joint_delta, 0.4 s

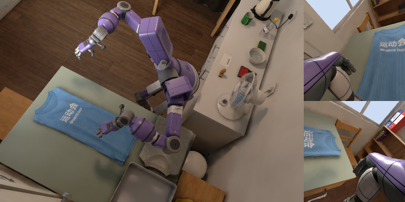R joints 104 73 -63 124 -116 78 -130, 499 -274 992, 1 0 -100, 100 0 1, 70, tips 15 4 125, 21 89 125, 4 89 125, -13 90 122. L joints 109 71 -69 124 64 -78 53, 503 257 990, 0 -1 -100, -100 0 0, 70, tips 15 -4 125, 21 -89 126, 4 -89 125, -12 -90 122. Torso joints 383. Base. Camera 611 662 2426, -27 -32 -91, -93 32 16

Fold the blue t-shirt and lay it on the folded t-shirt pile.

R500483497505485516526501t500500500i500501500m500500500r500501500 L497494499490500508487501t500500500i500500500m500500500r500500500 B500500500
